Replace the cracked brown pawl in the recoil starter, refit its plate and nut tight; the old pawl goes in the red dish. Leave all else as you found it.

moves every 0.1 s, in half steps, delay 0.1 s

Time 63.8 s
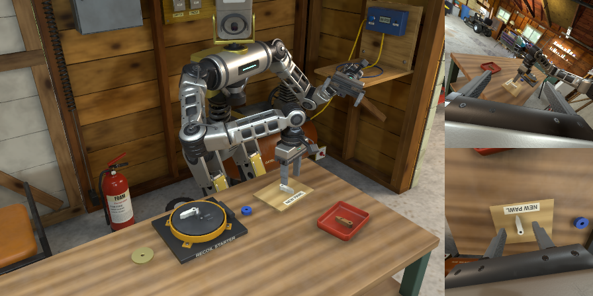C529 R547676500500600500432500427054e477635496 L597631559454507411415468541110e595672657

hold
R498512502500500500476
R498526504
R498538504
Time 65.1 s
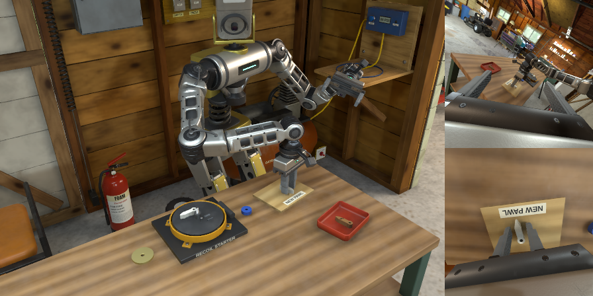C529 R546686501500600500432500427030e475639497 L597631559454507411415468541110e595672657

hold
hold
R500490500
R500472500500500500495
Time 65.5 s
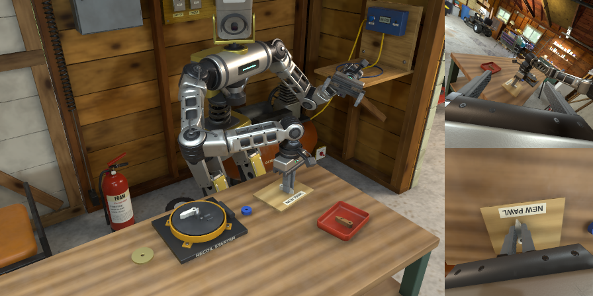C529 R546686501500600500432500427011e475639497 L597631559454507411415468541110e595672657

R498450500
R496430498500498500500e505466490
R487426489500490500500e491448485
R469438478500480500500e471448486
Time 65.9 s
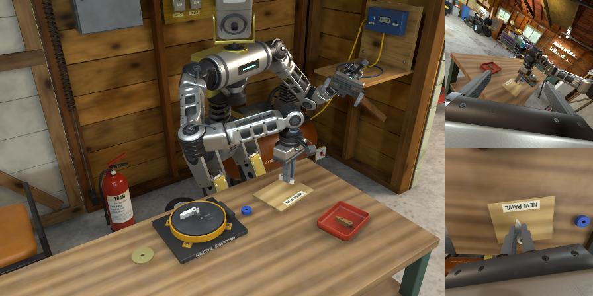C529 R545673500500600500435500424011e475632495 L597631559454507411415468541110e595672657

R452460469502472500500e454468493
R444480462502466500500
R440490460500464500500
R440494460500464502500
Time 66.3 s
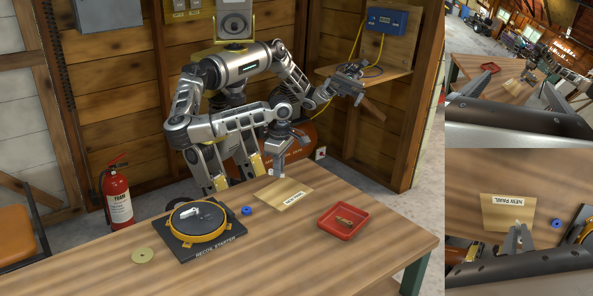C529 R534667493501600500454500411011e463627494 L597631559454507411415468541110e595672657

R440494460500464502500
R441494458500464500500
R441494458500464500500
R442494460500462500500
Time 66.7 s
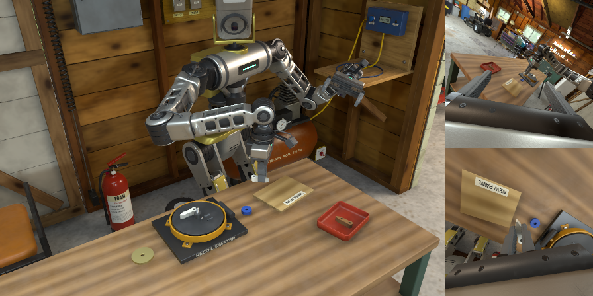C529 R521665484500600500479500402011e451624496 L597631559454507411415468541110e595672657

R442494460500462500500
R441494458498464500500
R441494458498464500500
R440492460500462502500
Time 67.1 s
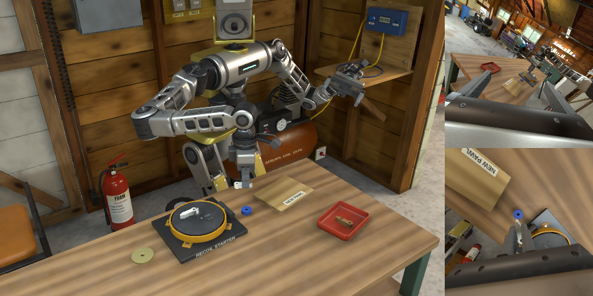C529 R508664476500600500507500400011e441621500 L597631559454507411415468541110e595672657

R440492460500462502500
R440494460500464500500
R441494458500464500500
R442494460500462500500
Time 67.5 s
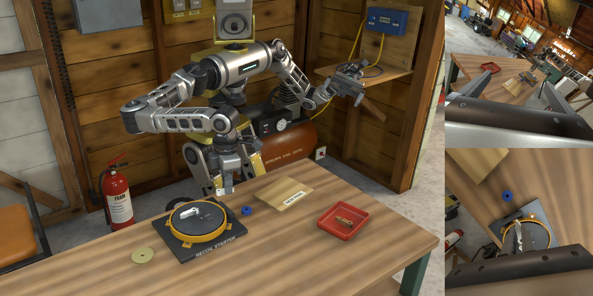C529 R495662467500600500534500406011e434618503 L597631559454507411415468541110e595672657

R446508465500466500500
R454534469500472500500
R469548478500480502500
R487546489
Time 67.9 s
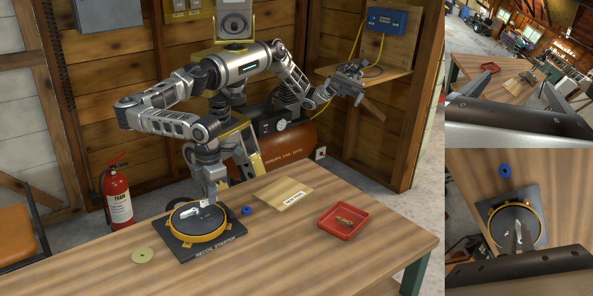C529 R485668461500600500552500415011e430617506 L597631559454507411415468541110e595672657

R498534498500498500500
hold
hold
hold
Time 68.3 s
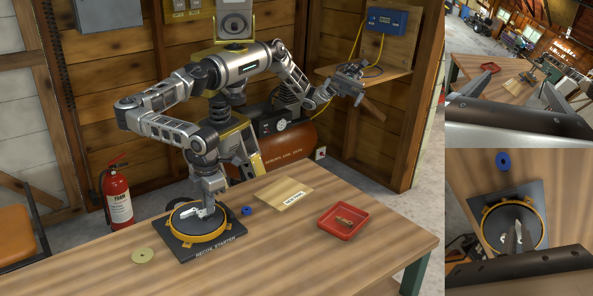C529 R485672460500600500553500415011e429618506 L597631559454507411415468541110e595672657

hold
R500500500
R500502500
R500508500
R500512500
R500512500
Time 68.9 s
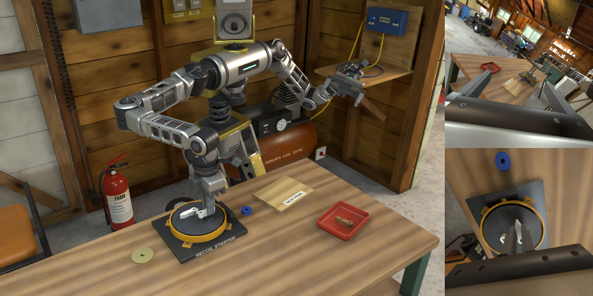C529 R485674460500600500553500415011e429618506 L597631559454507411415468541110e595672657

R500510500
R500512500
R500512500
R500512500
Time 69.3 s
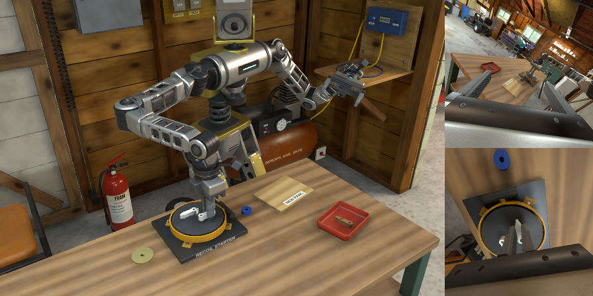C529 R485676460500600500553500415011e429618506 L597631559454507411415468541110e595672657

R500508500
hold
hold
R500500500500500500513
hold
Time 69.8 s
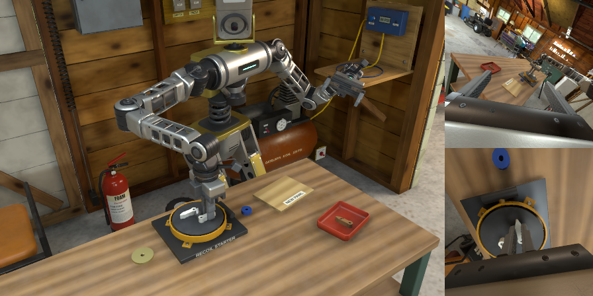C529 R485677460500600500553500415011e430618506 L597631559454507411415468541110e595672657

hold
hold
R500498500
R500482500
R500460500
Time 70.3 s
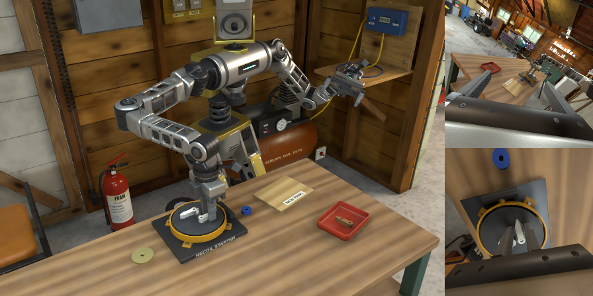C529 R485677460500600500553501415024e429618506 L597631559454507411415468541110e595672657

R498436500500504498500
R492428497500510498540
R484450493502520496540
R479480487504530492534
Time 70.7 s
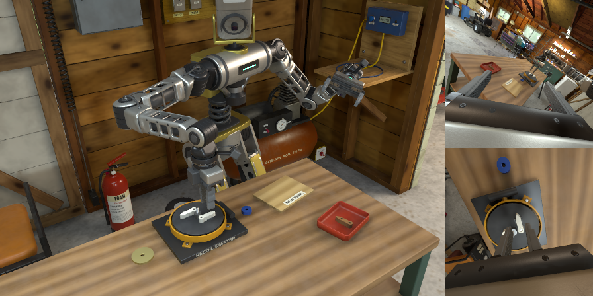C529 R484664460501600500549500413057e429616507 L597631559454507411415468541110e595672657

R475498484505536490500
R473504486505536490500
R473506486503536492500
R473506484501536492500
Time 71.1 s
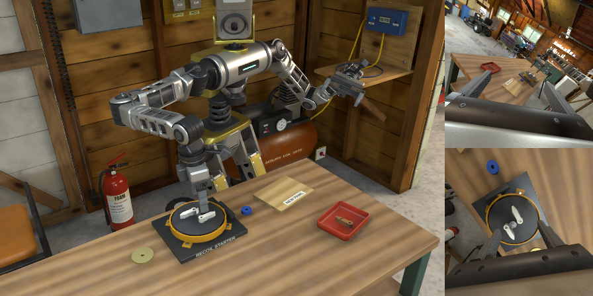C529 R478663457508600502525500403076e425615509 L597631559454507411415468541110e595672657

R473506484501536490500
R473506484501538490500
R473506482501538490500
R475506482499536490500
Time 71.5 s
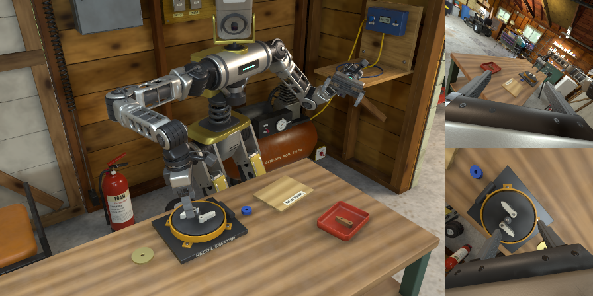C529 R473664454516599499497500400076e421612513 L597631559454507411415468541110e595672657

R473506482499536490500
R473504482499536490500
R473504482497536492500
R473506482497536492500
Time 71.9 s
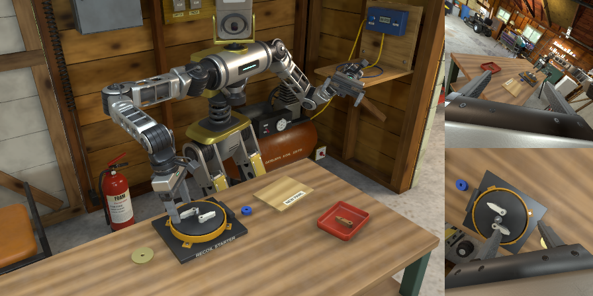C529 R467665450522597493470500405076e418609516 L597631559454507411415468541110e595672657

R473506484497536492500
R471506482495536492500
R471504480495536492500e485494519
R471504482495536492500e487498515
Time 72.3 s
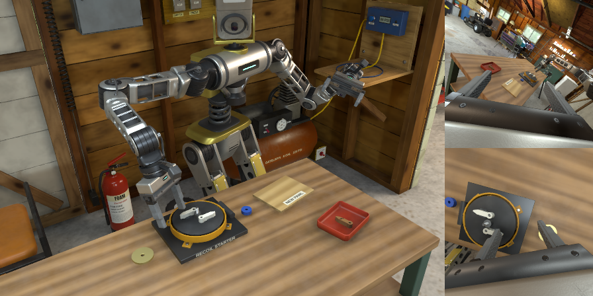C529 R461667446525595484445500416076e415607520 L597631559454507411415468541110e595672657

R471504480495538492500
R471506482492536494500
R469506482492536494500
R469504482492536494500
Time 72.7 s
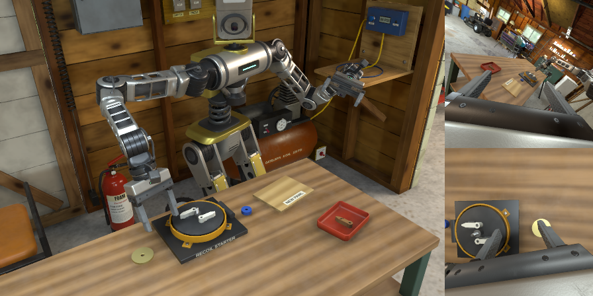C529 R454668442524593472425500434076e413606523 L597631559454507411415468541110e595672657

R469504480492536496500
R469506480492536496500
R469504482490538495500
R469506482490536497500
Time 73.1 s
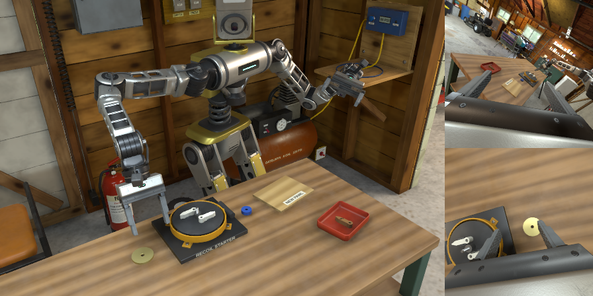C529 R447669438519590461409500458076e411603525 L597631559454507411415468541110e595672657

R471522484492532497500
R475538486492528497500
R485546491496516500500
R496542498498506500500
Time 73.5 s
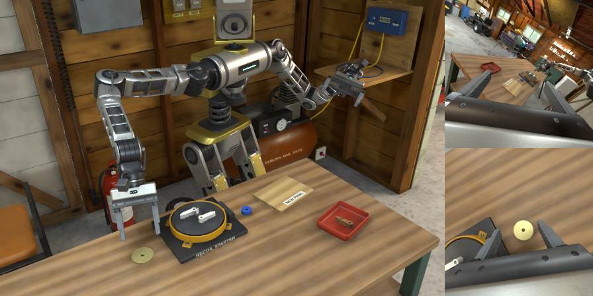C529 R442675435510587452402500479076e412603524 L597631559454507411415468541110e595672657

R500526500
hold
R500500500
hold
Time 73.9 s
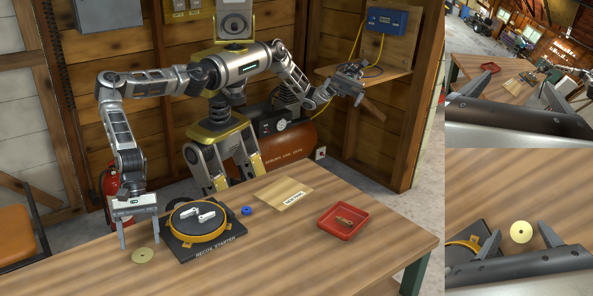C529 R441679435510587452402500480076e413604524 L597631559454507411415468541110e595672657

R500502500
R500512500
R500522500
R500532500
R500536500
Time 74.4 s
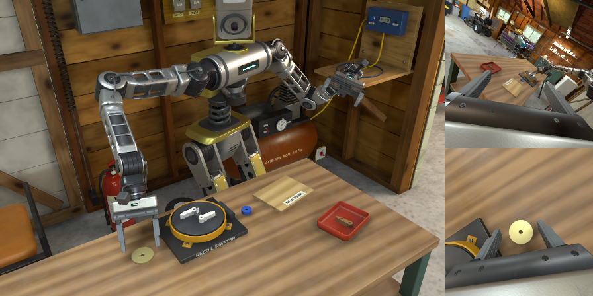C529 R441683435510587452402500480076e413605522 L597631559454507411415468541110e595672657

R500532500
R500524500
R500512500
hold
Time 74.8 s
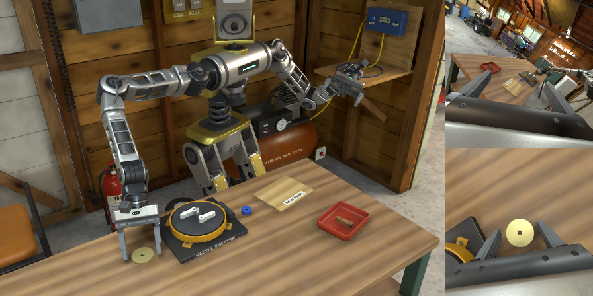C529 R441689435510587452402500480076e415606521 L597631559454507411415468541110e595672657

hold
R500500500500500500475
hold
hold
hold
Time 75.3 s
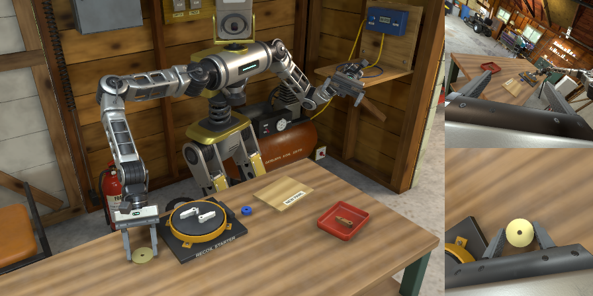C529 R441689435510587452402500480056e414606521 L597631559454507411415468541110e595672657

R500496500
R500480500500500500493
R500458500500500500504
R502432500e485492521
R508416504
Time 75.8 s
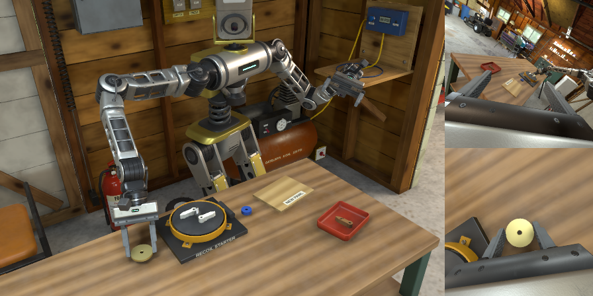C529 R441683435510587452402500480056e413604523 L597631559454507411415468541110e595672657

R525418518500496500500
R544430533500492500500
R569452548500490500500
R584472559500488500500
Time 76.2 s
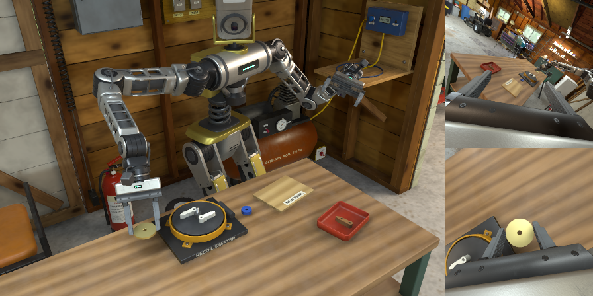C529 R448666439512587452403500476056e410600528 L597631559454507411415468541110e595672657

R592484564500486500500
R592486564500486500500
R590490564502486500500
R582498559502486498500e505512488
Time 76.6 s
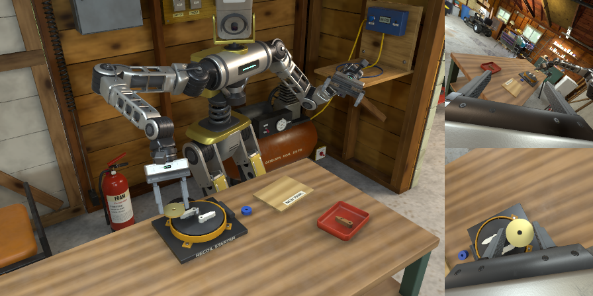C529 R468663453516587453406499467056e410599528 L597631559454507411415468541110e595672657

R552516537
R521530515500496500500
R504526502500498500500
R502510500
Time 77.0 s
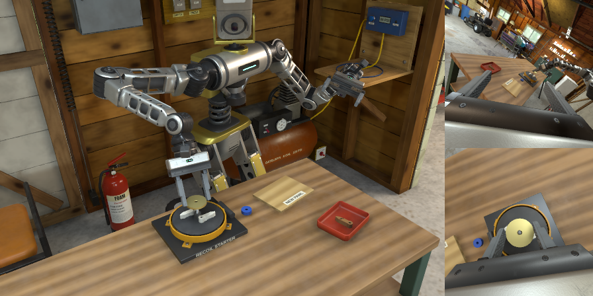C529 R477667460518587455408500462056e411601526 L597631559454507411415468541110e595672657

hold
hold
hold
R500502500
R498506500
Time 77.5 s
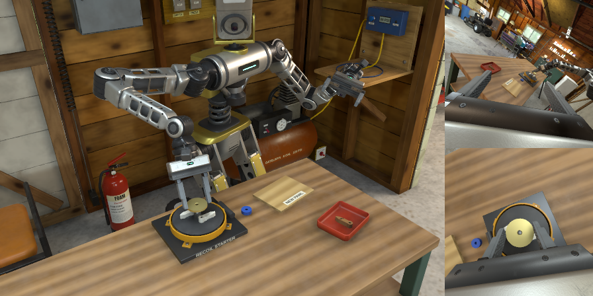C529 R478667460519587455408500462056e411601526 L597631559454507411415468541110e595672657

R498510500
R500510500
R502508502
R500508500
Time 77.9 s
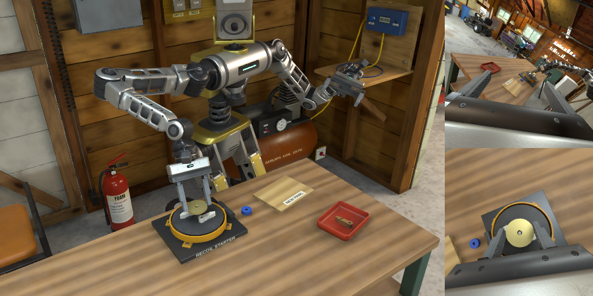C529 R478670460519587455408500462056e412601526 L597631559454507411415468541110e595672657

R500510500
R500510500
R500508500
R498508500
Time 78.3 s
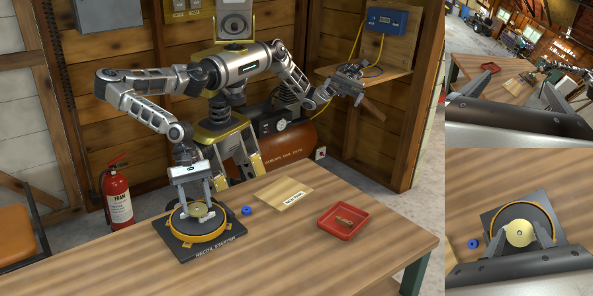C529 R478672460519587455408500462056e412602525 L597631559454507411415468541110e595672657

R500508500
R500508500
hold
hold
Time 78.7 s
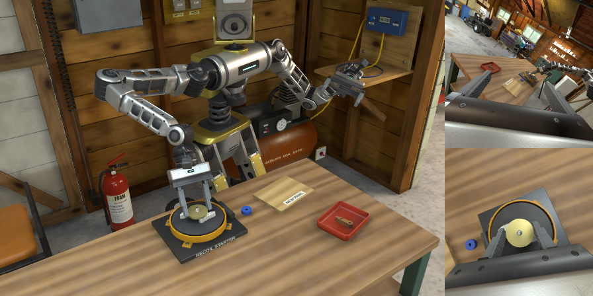C529 R478673460519587455408500462056e412602525 L597631559454507411415468541110e595672657

hold
R500500500500500500513
hold
hold
hold
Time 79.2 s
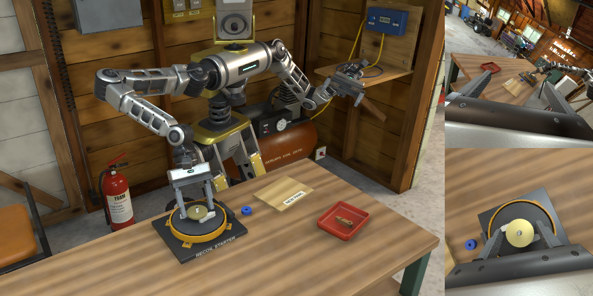C529 R478673460519587455408500462069e412602525 L597631559454507411415468541110e595672657

R500490500
R500472502
R504456504502496500500
R514448507504488502500
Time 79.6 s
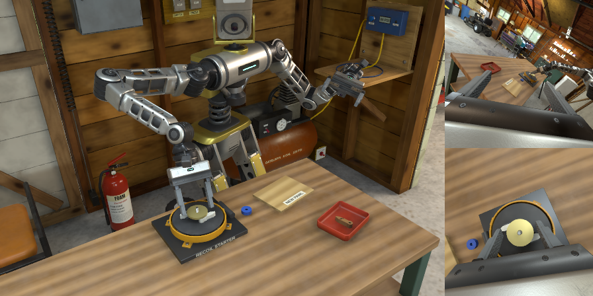C529 R478669460519587455408500461069e411601526 L597631559454507411415468541110e595672657

R523458511508480504478
R531484516512472507500
R535504518512466507500
R537510520511464509500
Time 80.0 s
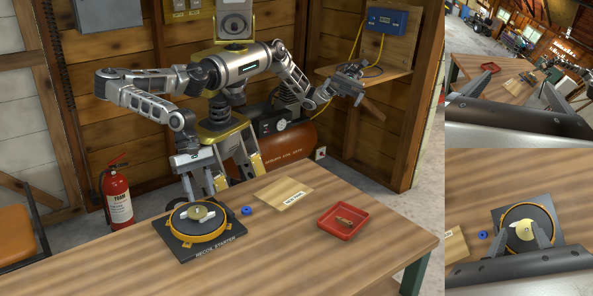C529 R483663463522591464416500446047e413603523 L597631559454507411415468541110e595672657

R537510520511466509500
R537510520511466509500
R535510520509466511500
R533510520509466513500
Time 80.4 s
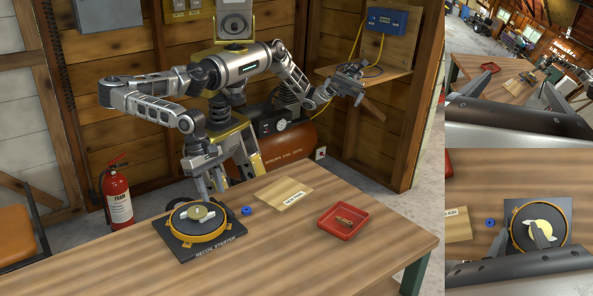C529 R491665467524595478433500426047e418608517 L597631559454507411415468541110e595672657

R533508520509466513500
R533508520507466512500
R533508518507466512500
R533508518505466512500
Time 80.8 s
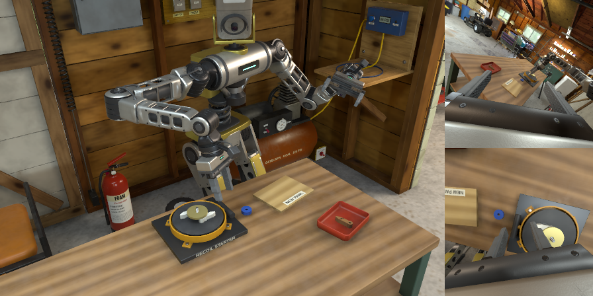C529 R498667471519598490454500411047e425615509 L597631559454507411415468541110e595672657

R533508518505466512500
R533508518505466514500
R533508516503466514500e546524473
R531508516501466514500
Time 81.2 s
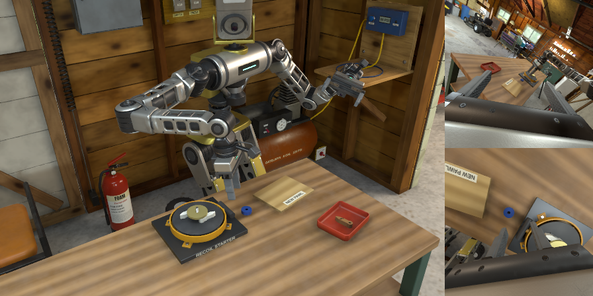C529 R505669475511599498478500402047e434621503 L597631559454507411415468541110e595672657

R529516516501466514500
R527532516501470514500
R519542509499480510500
R508544504500490504500
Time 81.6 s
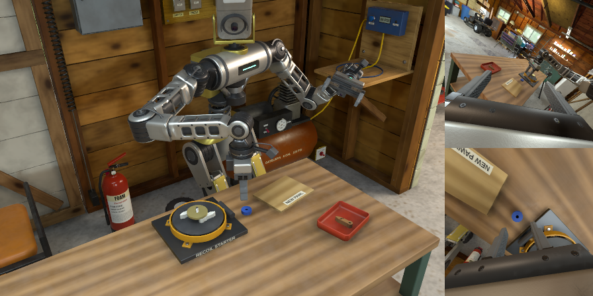C529 R511674478501600500501500400047e443626499 L597631559454507411415468541110e595672657

R502534502
R500516500
hold
hold
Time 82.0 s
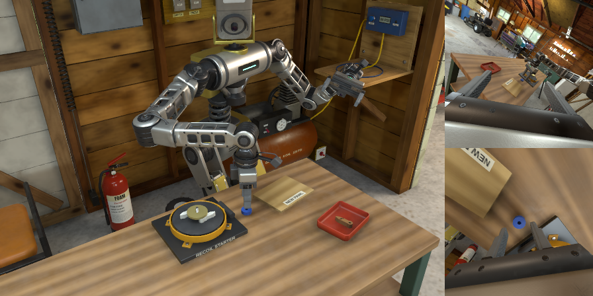C529 R512679478500600500504500400047e443627500 L597631559454507411415468541110e595672657

R500512500
R500526500
R500536500
R498538500
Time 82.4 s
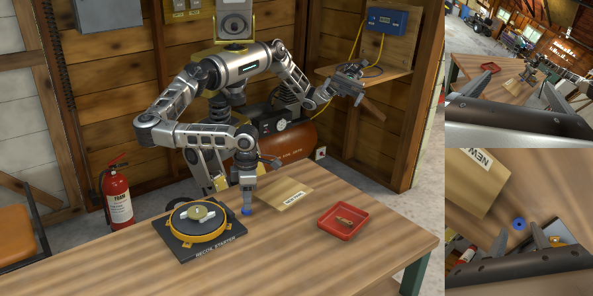C529 R512683478500600500504500400047e443629500 L597631559454507411415468541110e595672657

R500532500
R500524500
R500512500
R500504500
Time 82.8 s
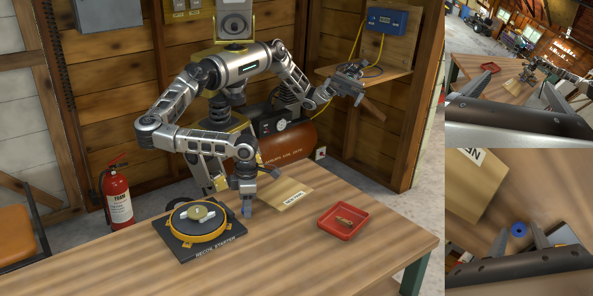C529 R512689478500600500504500400047e443630500 L597631559454507411415468541110e595672657

hold
hold
R500500500500500500478
hold
hold
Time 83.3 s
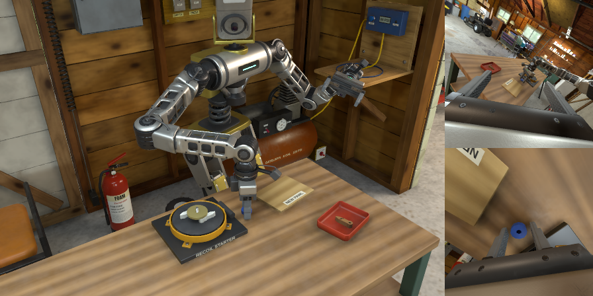C529 R512689478500600500504500400031e443630500 L597631559454507411415468541110e595672657

hold
R500490500
R500472500500500500494
R500448500
R500426500
